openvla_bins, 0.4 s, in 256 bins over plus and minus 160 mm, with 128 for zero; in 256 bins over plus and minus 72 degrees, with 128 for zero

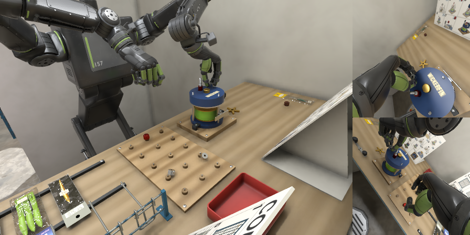R -89 -98 661, 6 86 50, 91 15 -38, 13, tips 18 27 106, 18 67 108, 6 43 74, -10 40 66, -22 39 60. L 124 -126 735, 8 87 49, -79 36 -50, 12, tips 15 -33 124, 24 -60 126, 6 -59 125, -10 -40 66, -22 -39 60. Base. Camera 408, -7 -87 -49

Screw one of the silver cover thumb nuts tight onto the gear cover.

128 128 128 128 128 128 36 128 128 128 128 128 128 128 128 128 128 128 128 128 128 128 128 128 128 134 196 168 0 129 117 124 127 132 126 128 134 125 128 128 125 128 128 126 128 128 128
